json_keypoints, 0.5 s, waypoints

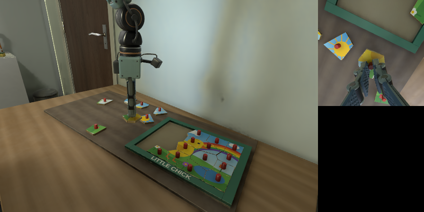R 490 22 808, 1 1 -100, -66 -75 -1, 11. Base. Camera 168 -403 1061, 67 62 -41, 69 -72 4
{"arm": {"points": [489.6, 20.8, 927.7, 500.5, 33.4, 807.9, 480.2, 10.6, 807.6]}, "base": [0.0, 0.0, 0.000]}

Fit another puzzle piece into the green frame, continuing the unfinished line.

{"arm": {"points": [505.1, -109.8, 923.3, 510.3, -101.1, 803.3, 501.3, -119.0, 803.3]}, "base": [-0.1, 0.0, 0.000]}
